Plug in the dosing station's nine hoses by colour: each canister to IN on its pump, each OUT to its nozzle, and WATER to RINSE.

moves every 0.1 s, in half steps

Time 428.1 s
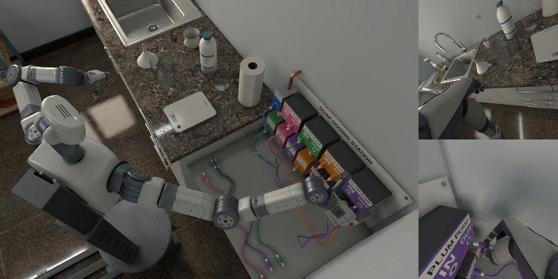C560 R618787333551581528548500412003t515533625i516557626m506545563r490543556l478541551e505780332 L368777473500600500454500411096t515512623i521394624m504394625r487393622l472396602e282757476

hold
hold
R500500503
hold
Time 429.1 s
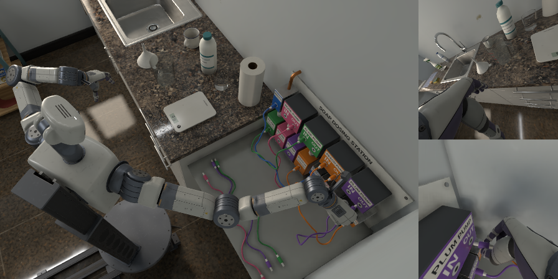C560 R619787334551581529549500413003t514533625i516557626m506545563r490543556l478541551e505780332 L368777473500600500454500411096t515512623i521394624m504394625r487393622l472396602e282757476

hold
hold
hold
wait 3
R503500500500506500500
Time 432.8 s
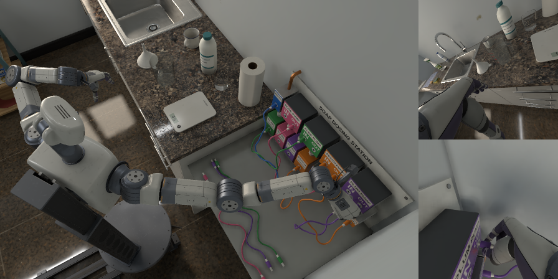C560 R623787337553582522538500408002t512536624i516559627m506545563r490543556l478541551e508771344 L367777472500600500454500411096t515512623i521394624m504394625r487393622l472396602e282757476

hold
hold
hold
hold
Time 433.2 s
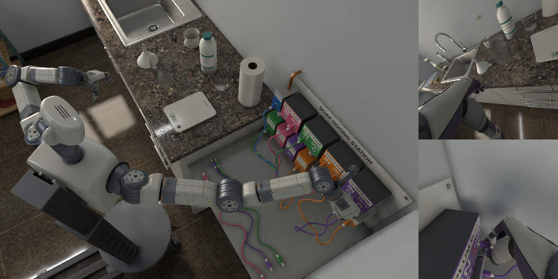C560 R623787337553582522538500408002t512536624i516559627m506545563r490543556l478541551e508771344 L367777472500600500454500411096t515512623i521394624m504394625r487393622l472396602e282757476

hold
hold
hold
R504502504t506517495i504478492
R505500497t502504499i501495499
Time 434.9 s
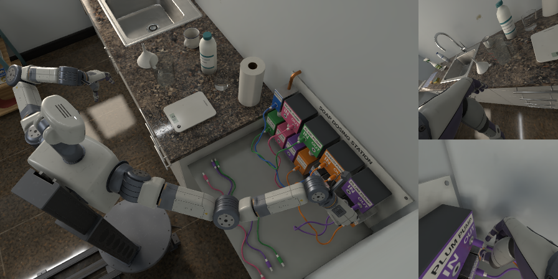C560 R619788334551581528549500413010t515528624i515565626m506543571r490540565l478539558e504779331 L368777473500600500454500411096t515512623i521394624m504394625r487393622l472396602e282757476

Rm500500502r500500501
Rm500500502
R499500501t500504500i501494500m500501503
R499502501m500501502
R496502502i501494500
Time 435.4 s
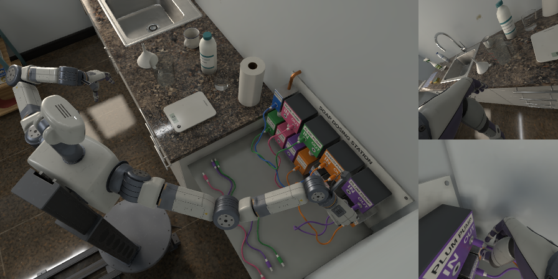C560 R619788334551581528549500413006t515531624i516561626m506543574r490540566l479539560e504779331 L368777473500600500454500411096t515512623i521394624m504394625r487393622l472396602e282757476

R499502501t500503501i500494500
Rt500503500i500495500
Rt499504500i500494500
Rt500505500i501494500
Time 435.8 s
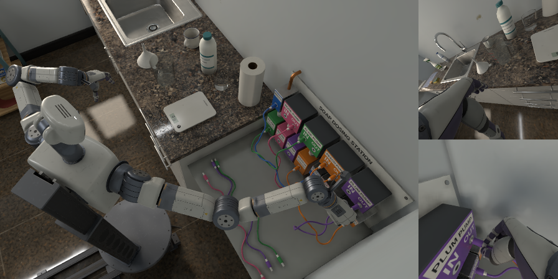C560 R619789334551581528549500413000t515534624i516556626m506543574r490540566l479539560e504780331 L368777473500600500454500411096t515512623i521394624m504394625r487393622l472396602e282757476

Ri500498499
Rt500505499i501492498
Rt501513496i503485495m500500497r500500497l500500498
R504502504t502520493i504479492l500500497
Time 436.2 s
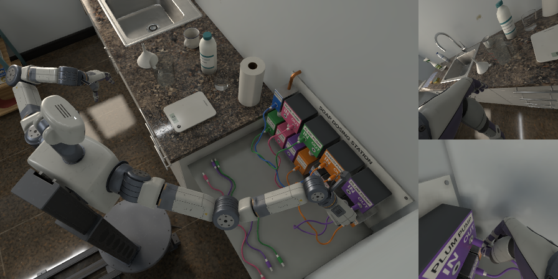C560 R619789334551581528549500413000t515535625i516554626m506544574r490540566l479539559e504780331 L368777473500600500454500411096t515512623i521394624m504394625r487393622l472396602e282757476

R509502511i504479491m500500497
R512500516m500500497r500500497l501500497
R517502520501498499500m500500497
R520504523t503519493m500500497r500500497l501501498
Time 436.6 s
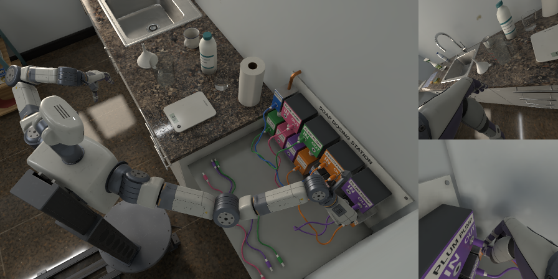C560 R620788335551581528548500412000t514537624i516554626m506544569r491540562l479539555e505778333 L367777472500600500454500411096t515512623i521394624m504394625r487393622l472396602e282757476

R520506526m500500497r500500497l500500498
R520506529
R520506531m500500497r499500497l500500498
R519508530
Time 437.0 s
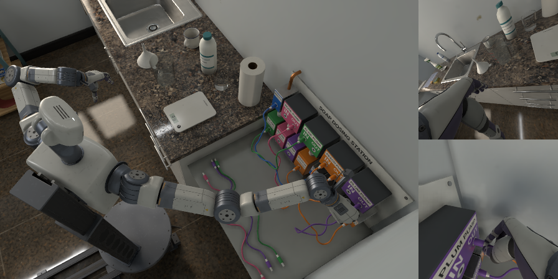C560 R621788335551582527548500412000t513539624i516556627m506544566r490540559l479539553e506776336 L367777472500600500454500411096t515512623i521394624m504394625r487393622l472396602e282757476

Rm500500497r500501498
R516508527m500501498l500501499
hold
Rm500501499r499501499l500501499
hold
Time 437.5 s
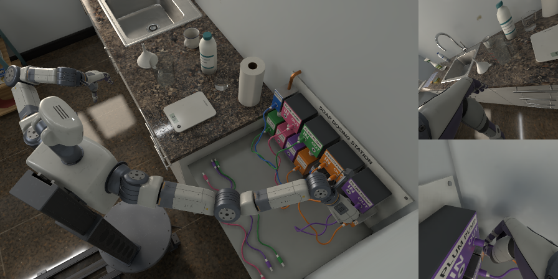C560 R621788336551582527547500412000t512540623i516557627m506545563r490541557l479541552e506776337 L367777472500600500454500411096t515512623i521394624m504394625r487393622l472396602e282757476

hold
R508508518r500502499l500501499
R502506510
R499504501
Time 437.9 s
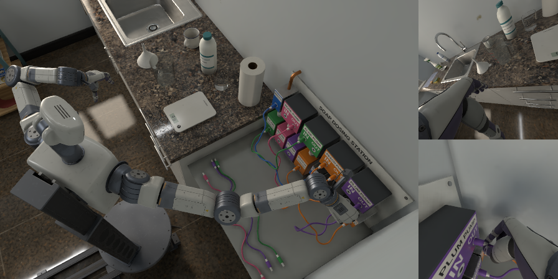C560 R621788336551581528548500412000t513540623i516556627m506545563r490543556l478542551e506777335 L367777472500600500454500411096t515512623i521394624m504394625r487393622l472396602e282757476

R496502496
R494500497
hold
R497498500
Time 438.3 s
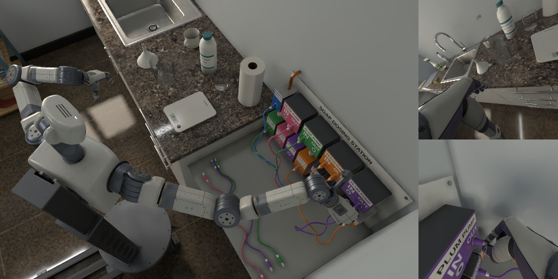C560 R620788335551581529549500413000t514540624i516556627m506545563r490543556l478542550e505779332 L368777473500600500454500411096t515512623i521394624m504394625r487393622l472396602e282757476

hold
hold
hold
R499498499
hold
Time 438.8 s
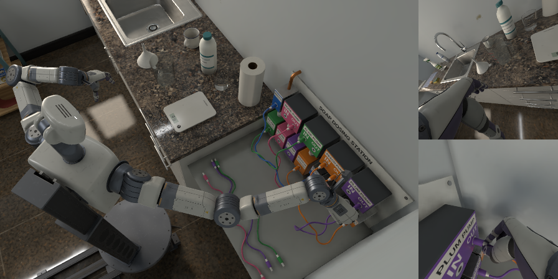C560 R620788335551581529549500413000t514539624i516555627m506545563r490543556l478542550e505778332 L368777473500600500454500411096t515512623i521394624m504394625r487393622l472396602e282757476

hold
hold
R497498497t502514495i504479492l500500501
R496498496t502505498i502490496m500499503r500499502
R495498493t501492500i500505499m500500505r500498506l501498505
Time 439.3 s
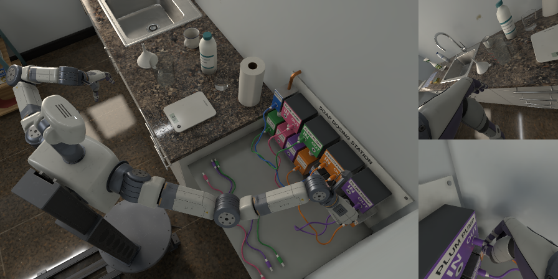C560 R620788335551581529549500413000t515539624i516555627m507545563r490543556l478542551e505778332 L368777473500600500454500411096t515512623i521394624m504394625r487393622l472396602e282757476

Rt500487501i499513499m500498508r500498509l501498508
Rt499486501i499515499m500499506r500498507l501498507
Rt499491501i499511500m500500503r500499505
Rt500497500i500504500m500500502r500500502
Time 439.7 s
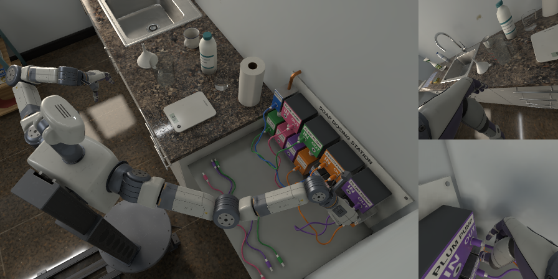C560 R620788334551581529549500413016t515525625i515569625m507544571r490540565l479539559e505779332 L368777473500600500454500411096t515512623i521394624m504394625r487393622l472396602e282757476

Rm500500502r500500501l500500501
R494492497i500499500m500500502
R482472490m500500502
R466460481
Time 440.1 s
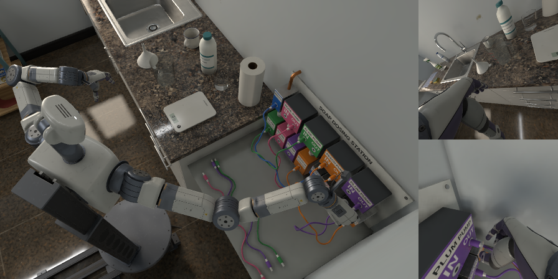C560 R618785333552581529549500413016t515525625i515569625m507543573r490540566l479539560e504779330 L368777473500600500454500411096t515512623i521394624m504394625r487393622l472396602e282757476

R450462472
R439472467
R430478459
R419484452499498501500
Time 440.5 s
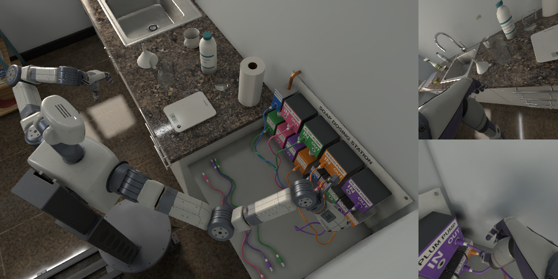C560 R607779327552581529549500413016t515525625i515568625m507543574r490540566l479539560e500787323 L368777473500600500454500411096t515512623i521394624m504394625r487393622l472396602e282757476

R409490446495496503500
R408500447489492503500
R418512454479484505500
R439522467469474510500
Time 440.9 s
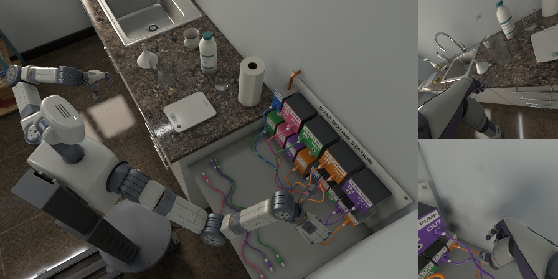C560 R587779316548585524556492418016t515525625i515568625m507543574r490540566l479539560e493800321 L368777473500600500454500411096t515512623i521394624m504394625r487393622l472396602e282757476

R458530481461468514500
R473534492458464514500
R477536496457462512500
R476536494458464511500
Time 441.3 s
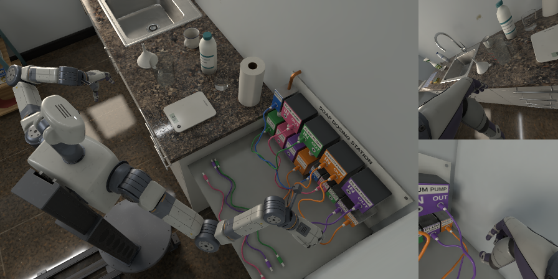C560 R581785314536593511574479436016t515525625i515568625m507543574r490540566l479539560e488806316 L368777473500600500454500411096t515512623i521394624m504394625r487393622l472396602e282757476

R470540492458464511500e464524465
R464550489457464512500
R452564484457464512500
R445574480457464512500
